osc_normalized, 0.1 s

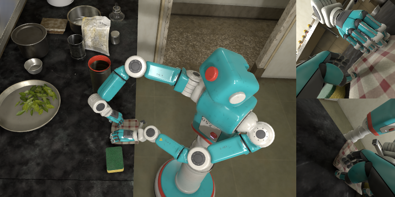R 287 -331 19, 8 -8 -99, -70 70 -12, 23, tips 10 14 82, 14 47 83, 2 48 82, -9 45 81, -19 47 72. L 337 -267 26, 35 -44 -83, -59 59 -56, 24, tips 10 -14 82, 14 -48 83, 3 -48 83, -8 -45 80, -19 -46 72. Camera 657 142 1004, -46 -38 -80, -70 71 7

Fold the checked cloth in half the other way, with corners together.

[0.021, -0.020, 0.040, 0.000, 0.000, 0.000, -0.02, 0.001, 0.011, 0.002, -0.002, -0.012, 0.000, -0.001, -0.008, 0.000, 0.000, 0.000, 0.000, 0.008, -0.011, -0.001, -0.004, 0.004, 0.056, 0.000, 0.000, 0.000, -0.04, -0.001, -0.012, 0.003, -0.001, 0.010, 0.001, 0.000, 0.000, 0.000, 0.000, 0.000, 0.000, 0.008, 0.007, -0.001]
